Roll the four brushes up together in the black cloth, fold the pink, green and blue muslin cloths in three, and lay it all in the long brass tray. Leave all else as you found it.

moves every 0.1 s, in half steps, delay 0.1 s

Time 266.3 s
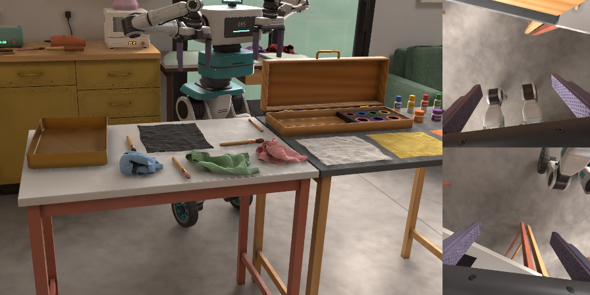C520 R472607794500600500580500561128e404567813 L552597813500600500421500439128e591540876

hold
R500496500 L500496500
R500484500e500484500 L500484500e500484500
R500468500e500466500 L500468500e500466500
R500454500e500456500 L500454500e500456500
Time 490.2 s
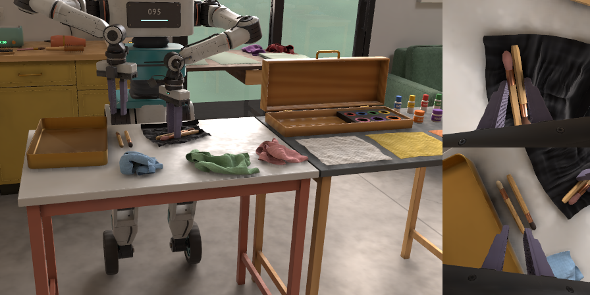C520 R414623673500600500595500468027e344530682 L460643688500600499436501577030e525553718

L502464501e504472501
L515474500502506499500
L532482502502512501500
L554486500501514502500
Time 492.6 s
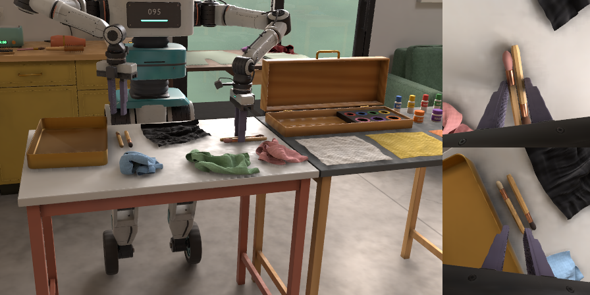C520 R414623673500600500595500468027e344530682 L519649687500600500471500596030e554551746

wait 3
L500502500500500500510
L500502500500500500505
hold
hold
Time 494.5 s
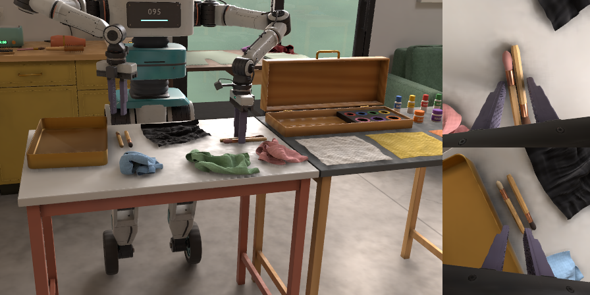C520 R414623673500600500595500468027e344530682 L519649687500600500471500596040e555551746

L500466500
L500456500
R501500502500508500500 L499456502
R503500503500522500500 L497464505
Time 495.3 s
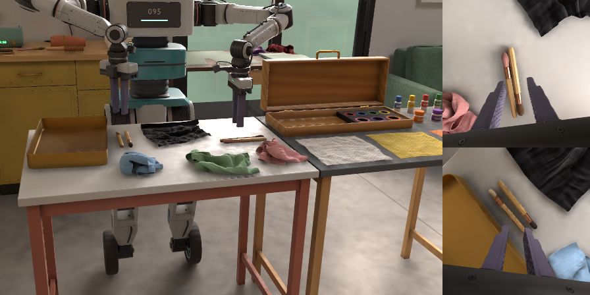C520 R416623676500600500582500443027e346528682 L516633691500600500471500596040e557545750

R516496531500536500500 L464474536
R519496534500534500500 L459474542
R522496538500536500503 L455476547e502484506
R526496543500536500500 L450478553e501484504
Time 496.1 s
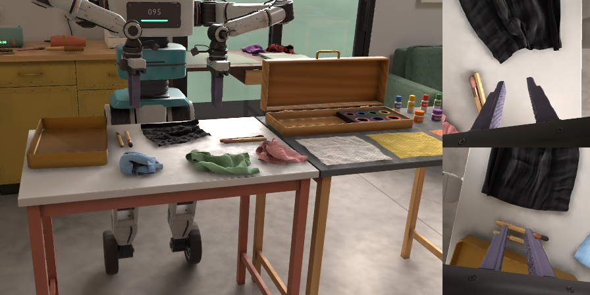C520 R426621694500600500540500408030e358524680 L494624714500600500471500596040e557540751

R526496543500526500500 L447492558
R512498522500512500500 L474498528
hold
hold
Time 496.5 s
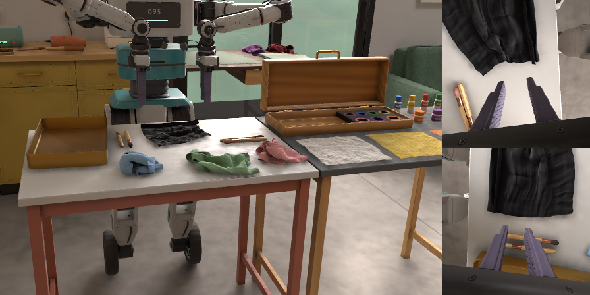C520 R429620699499600500529500404030e364523679 L487623722500600500471500596040e555539748

hold
R501522520502500499497 L486518510500500500496
R503544541502500499496 L474536519500500500491
R503550549e544518493 L471542522
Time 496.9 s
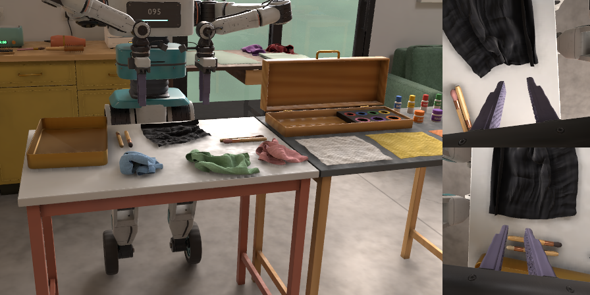C520 R430625704500600500529501404030e367525678 L484627724500600500471500596040e554541745

R504546545 L475540523500500500487
R503544541 L477538521
R503540534499500498496 L479534516500500500495
R502536524 L484532510
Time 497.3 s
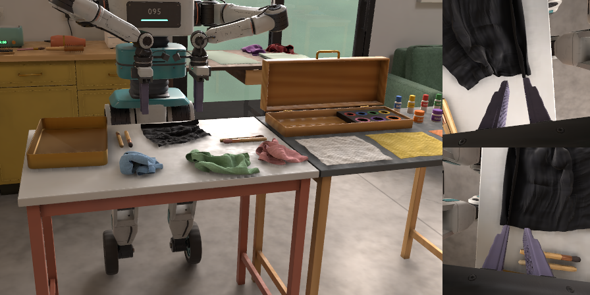C520 R430635713500600500529500404022e375530677 L479635728501600500471500596022e550547739

R500532516500500500500 L489530507
R500532508 L495528503
R501530504 L497526503
R501528502 L496526501
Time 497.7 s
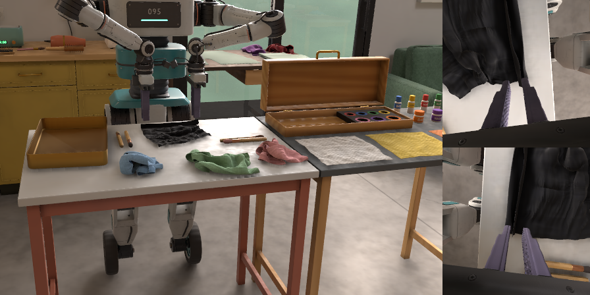C520 R430642715500600500529500404022e379536676 L477641730500600500471500596022e548552737

R499526502 L498526501
R501524502 L498524501
R501520502 L498520501e499506496
R500514500e506508500 L498514501
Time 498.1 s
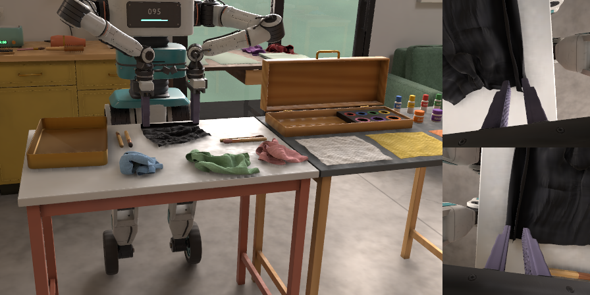C520 R430648716500600500529500404022e381540676 L477647730500600500471500596022e547555736

R500510500e506500500 L500508500
hold
hold
hold
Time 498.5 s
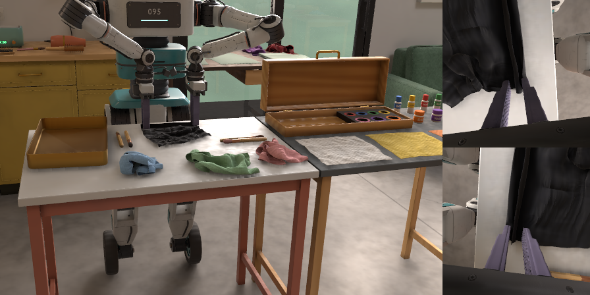C520 R430648716500600500529500404022e382540676 L477648730500600500471500596022e547555736

hold
hold
R500500500500500500493 L500500500500500500493
hold
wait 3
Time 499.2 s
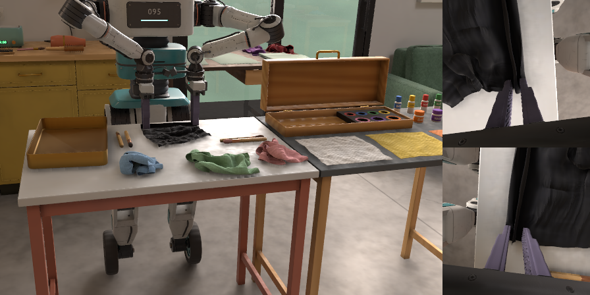C520 R430648716500600500529500404015e382540676 L477648730500600500471500596015e547555736

hold
R500500500500500500494 L500500500500500500494
hold
R500500500500500500497
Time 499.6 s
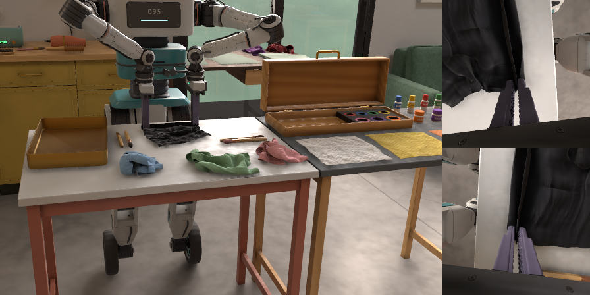C520 R430648716500600500529500404008e382540676 L477648730500600500471500596008e547555736

hold
R500500500500500500507
hold
hold
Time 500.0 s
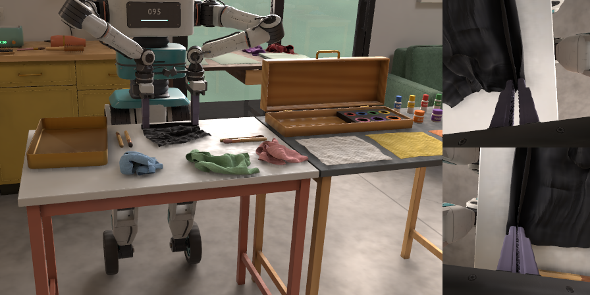C520 R430648716500600500529500404008e382540676 L477648730500600500471500596008e547555736

hold
R500500500500500500492 L500500500500500500495
hold
hold
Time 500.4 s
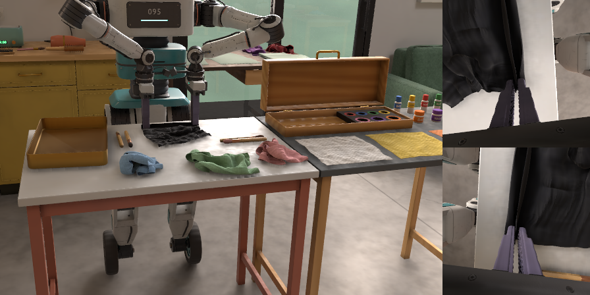C520 R430648716500600500529500404008e382540676 L477648730500600500471500596002e547555736

hold
hold
hold
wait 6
R500494500 L500496500
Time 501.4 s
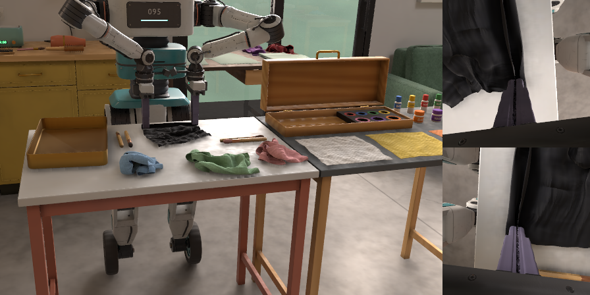C520 R430648716500600500529500404002e382540676 L477648730500600500471500596002e547555736

R499484502 L499486502
R497472505 L499472504
R498462507 L499462504
R498460507 L499462504
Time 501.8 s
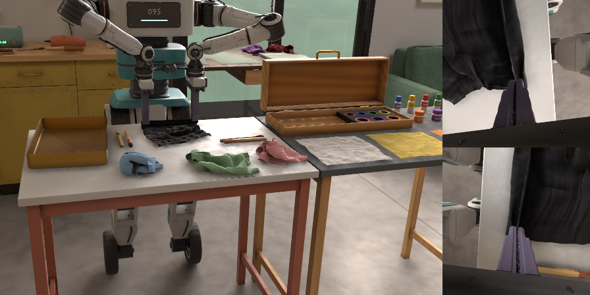C520 R430643717500600500529500404002e380536676 L476642730500600500471500596002e548552736

R499466504 L497470505
R499480502 L499482504
L501492502
hold
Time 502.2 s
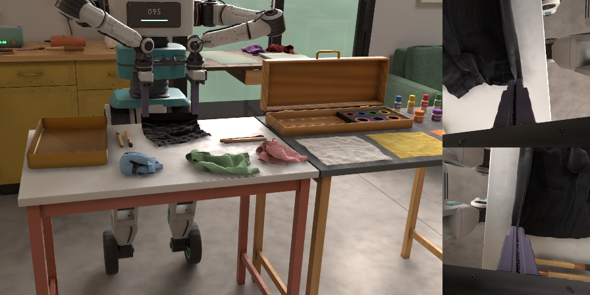C520 R430638717500600500529500404002e379533677 L476638731500600500471500596002e548549737

R500500500
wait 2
R503468489 L503468489
R506438478 L506436476
R507428473 L507428471
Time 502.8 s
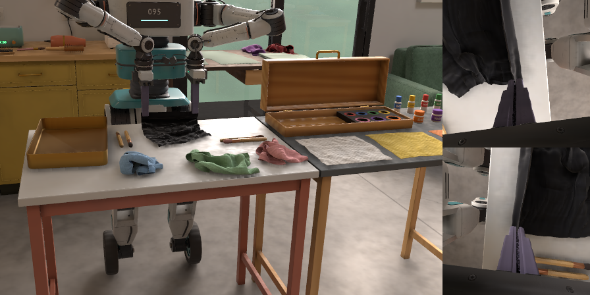C520 R431631715500600500529500404002e375528677 L477631729500600500471500596002e549545738

R509430471e470454512 L509430471
R510432466 L508432469
R510434466 L510434466
R508436467 L509438464e503464512
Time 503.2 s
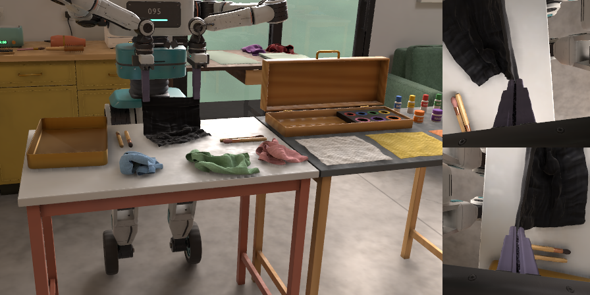C520 R432618709500600500529500404002e368520680 L478617723500600500471500596002e550536741

R509438463 L509440464e501464510
R510440460 L509440463e498470507
R510440458 L510438460e497474505
R509438456 L511438456e494474502
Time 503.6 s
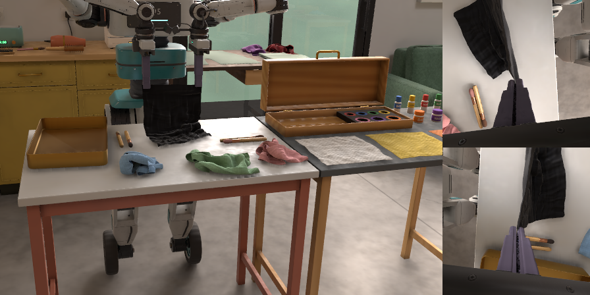C520 R434604700500600500529500404002e364515682 L480604714500600500471500596002e550529743

R511438456 L510438454
R510440452 L512440451
R511442449 L514444451
R513448449 L513448449
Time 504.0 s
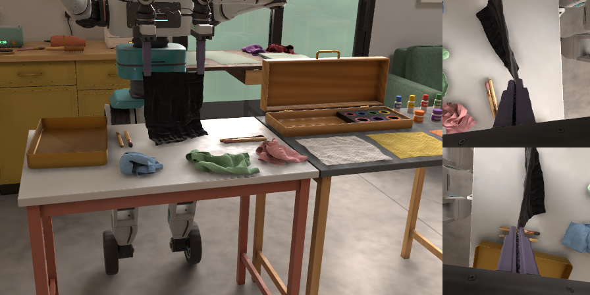C520 R436590690500600500529500404002e362513684 L483590704500600500471500596002e547524742

R513454449 L513454449
R513462449e511490503 L515462448
R515470446e517492502 L515470448
R518478442e522498498 L518476442
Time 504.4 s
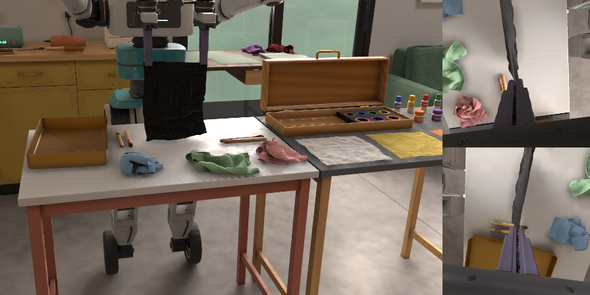C520 R439580679500600501529501404002e365511684 L486580693500600501471499596002e544522738

R518484437 L520482437
R521486430 L521486430
R522486428 L522488428e471492475
R521488430 L521488432
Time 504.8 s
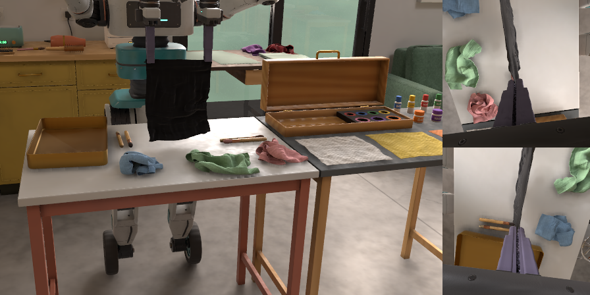C520 R444576664500600501529501404002e372513683 L490576678500600501471499596002e538521733

R518490437 L519488439
R515492455 L514494453
R509496471 L511498470
R504498484 L505498486
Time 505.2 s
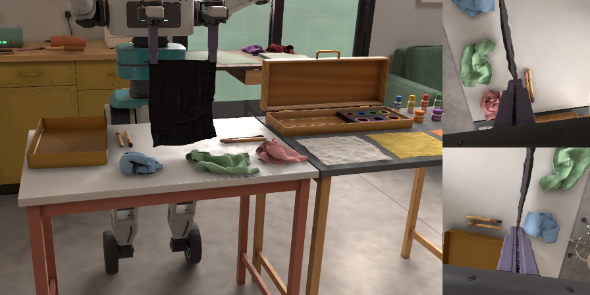C520 R447574652500600501529501404002e379515683 L494574666500600501471499596002e533521728

hold
hold
hold
hold
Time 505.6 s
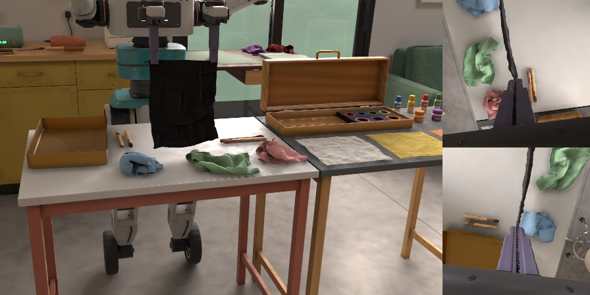C520 R448574651500600500529500404002e380515682 L494574665500600500471500596002e533521728

hold
hold
R501514496 L501514496
R502528491 L502528491
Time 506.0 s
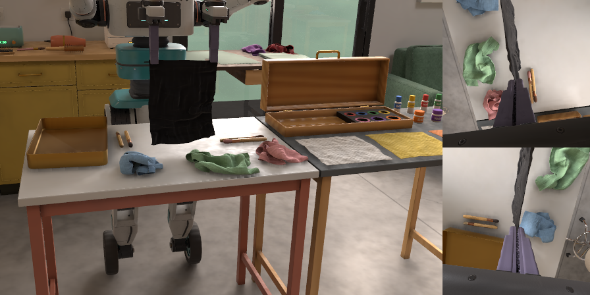C520 R448574651500600500529500404002e380515682 L494574665500600500471500596002e533522728

R501536496 L501536496
R499534504 L499534504
R496532516 L496532516
R493532520 L495532520
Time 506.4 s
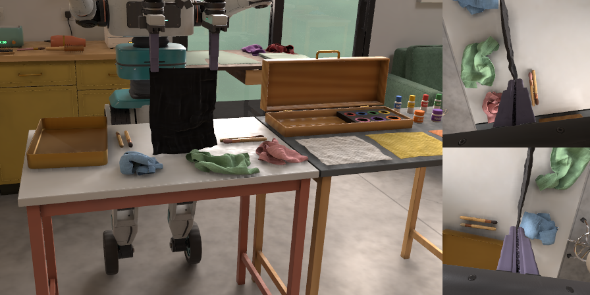C520 R448582651500600500529500404002e378518681 L494582665500600500471500596002e535525728

R492534523 L494534522e515506510
R492536525 L492536525
R493536527e483502498 L491536527
R490538532 L492540531
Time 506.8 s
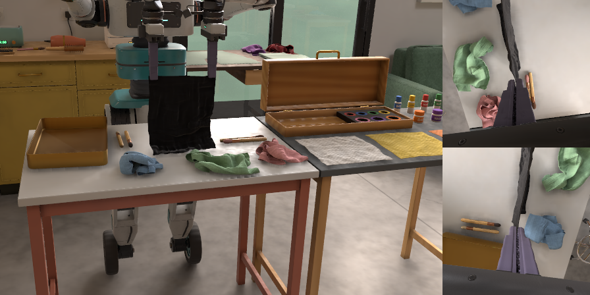C520 R446590656500600500529500404002e374520680 L492590670500600500471500596002e538527730

R489542536 L489542538
R486544541 L487544543
R485546545 L485544545
R486546547 L486546547
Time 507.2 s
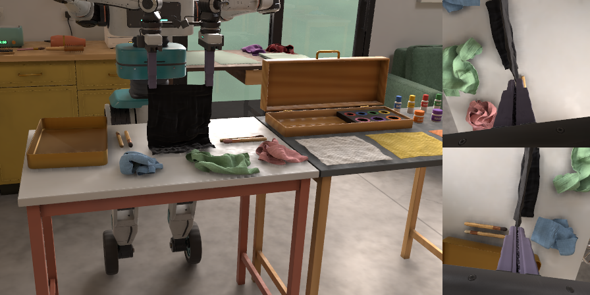C520 R443599665500600500529500404002e370522679 L490599679500600500471500596002e543531733

R486546549 L486548547
R486546549 L486548549
R484548550 L486548549e511514510
R484550550 L486548549e511514510
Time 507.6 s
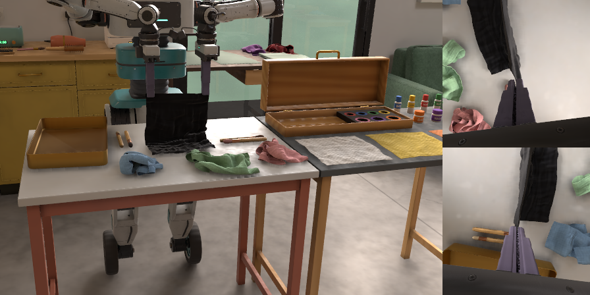C520 R440610676500600500529500404002e367524678 L487610690501600500471500596002e546535736

R484552550 L484550550e510518508
R484552550 L485554552e507524504
R483552552 L483552552e510522506
R483552554 L483552552e504522501
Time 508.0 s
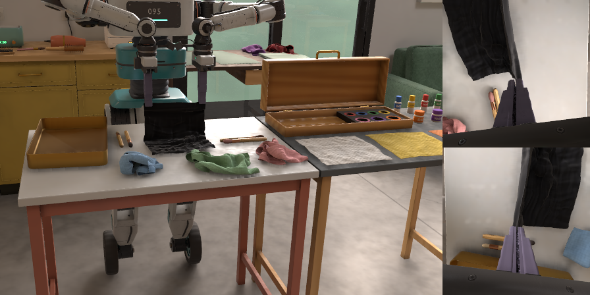C520 R437621687500600500529500404002e367528677 L483621701500600500471500596002e548540737

R485550552 L485550552
R485546552 L485546552
R485546552 L485546552
R485544552e522518498 L485544552
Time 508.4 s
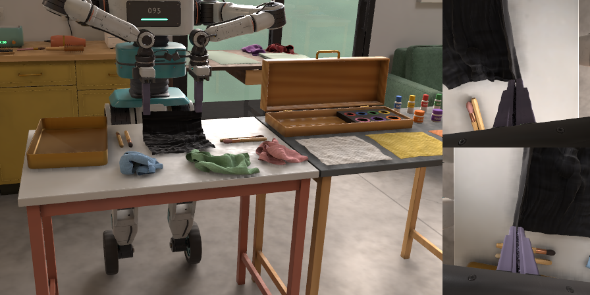C520 R433632699500600500529500404002e370532676 L480632712500600500471500596002e548546737

R485542552 L485542552
R484538550 L484540550
R485534545 L485534545e496518493
R487530539 L487528539
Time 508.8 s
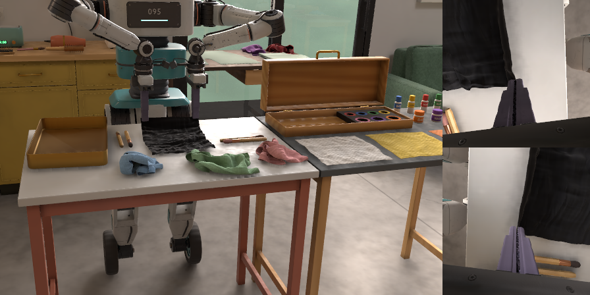C520 R430641710500600500529500404002e375537676 L476641724500600500471500596002e547552735

R490524532 L490522532
R489518530 L491520529
R492514525 L493516527
R494514522 L494512522
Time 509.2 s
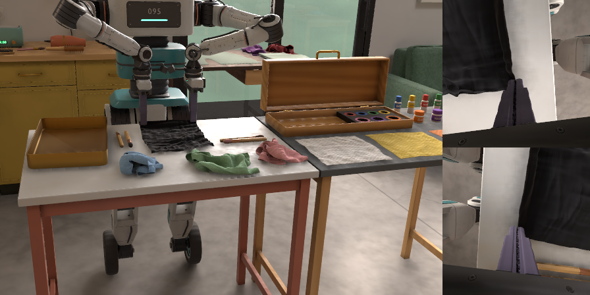C520 R428646717500600500529500404002e378542675 L474646731500600500471500596002e545556734

R496510516 L496510516
R496506509 L497506511
R497504505
hold
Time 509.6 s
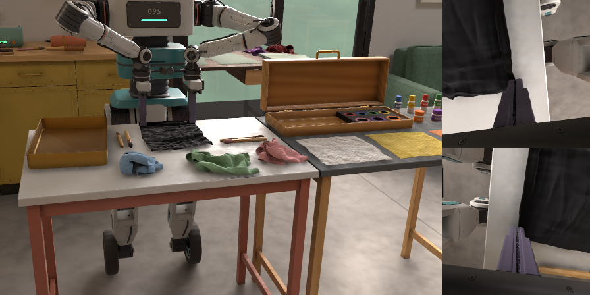C520 R427648720500600500529500404002e379544675 L473648734500600500471500596002e545558734

hold
hold
R500500500500500500510 L500502500500500500507
R500500500500500500507
L500500500
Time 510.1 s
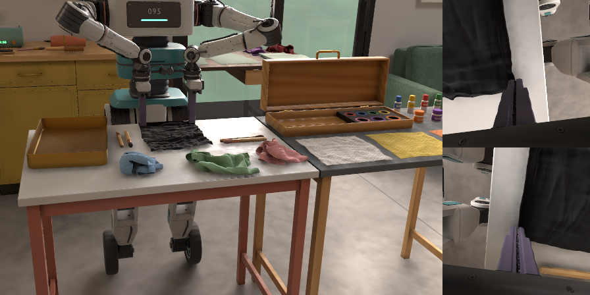C520 R427648720500600500529500404012e379544675 L473648734500600500471500596004e545558734

hold
hold
L500500500500500500497
hold
hold
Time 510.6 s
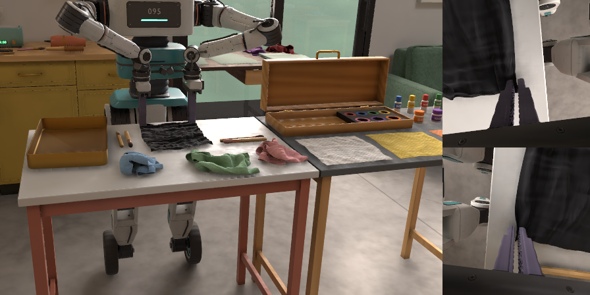C520 R427648720500600500529500404007e379544675 L473648734500600500471500596007e545558734

hold
L500500500500500500506
hold
hold
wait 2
